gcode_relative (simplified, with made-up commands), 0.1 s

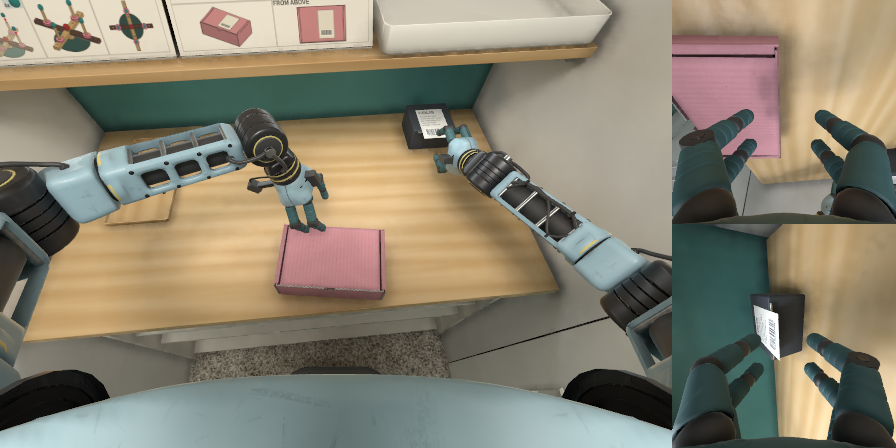R 678 -285 94, 86 7 -50, -50 -4 -87, 47, tips 19 -31 131, 19 31 131, -19 31 131, -19 -31 131. L 462 44 118, 1 -31 -95, 100 -6 3, 63, tips 19 40 131, 19 -39 131, -19 -39 131, -19 39 131. Base. Head 0 60. Camera 122 -1 647, 50 0 -86, 0 -100 0

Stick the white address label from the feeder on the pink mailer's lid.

T1 G91 G1 X5.3 Y1.1 Z-4.3
T2 G91 G1 X0.0 Y0.0 Z0.0 A0.0 B0.0 C0.0 S63.2
